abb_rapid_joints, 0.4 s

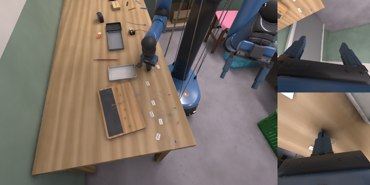R joints -11 -2 103 2 -110 -168, 381 -148 14, -16 0 -99, 0 -100 0, 3. L joints 6 14 137 1 -110 -6, 533 257 323, 66 5 -75, 0 100 6, 94. Torso joints 690. Camera 976 100 739, -47 -25 -85, -48 88 0
T_ROB_R: MoveAbsJ [-11.3,-2.1,103.1,1.9,-109.8,-167.9], vmax, fine, tool0;
T_ROB_R: g_MoveTo 2.5;
T_ROB_L: MoveAbsJ [5.8,13.6,137.5,1.3,-109.7,-6.2], vmax, fine, tool0;
T_ROB_L: g_MoveTo 94.0;
Set_torso [690.1];

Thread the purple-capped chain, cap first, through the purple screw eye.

T_ROB_R: MoveAbsJ [-11.4,-2.0,104.9,2.0,-111.4,-167.5], vmax, fine, tool0;
T_ROB_R: g_MoveTo 0.0;
